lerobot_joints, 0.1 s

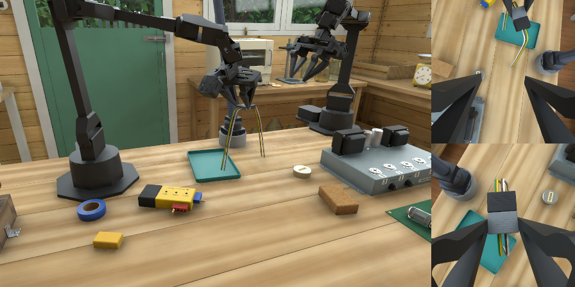R joints 66 -4 104 19 62 127, 172 -82 997, -13 42 -90, 93 36 4, 34. L joints 62 -5 91 16 71 147, 208 86 1071, -5 -46 -89, -100 4 3, 52. Camera 807 -508 1203, -81 44 -39, 47 88 1
{"right_j1.pos": 65.6, "right_j2.pos": -4.1, "right_j3.pos": 103.9, "right_j4.pos": 19.1, "right_j5.pos": 61.7, "right_j6.pos": 127.4, "right_grip.pos": 52, "left_j1.pos": 61.5, "left_j2.pos": -5.2, "left_j3.pos": 91.5, "left_j4.pos": 16.1, "left_j5.pos": 71.5, "left_j6.pos": 147.3, "left_grip.pos": 79}

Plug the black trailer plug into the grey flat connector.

{"right_j1.pos": 65.3, "right_j2.pos": -3.2, "right_j3.pos": 109.2, "right_j4.pos": 22.3, "right_j5.pos": 61.2, "right_j6.pos": 111.9, "right_grip.pos": 44, "left_j1.pos": 59.2, "left_j2.pos": -8.0, "left_j3.pos": 93.8, "left_j4.pos": 16.6, "left_j5.pos": 74.8, "left_j6.pos": 145.2, "left_grip.pos": 79}
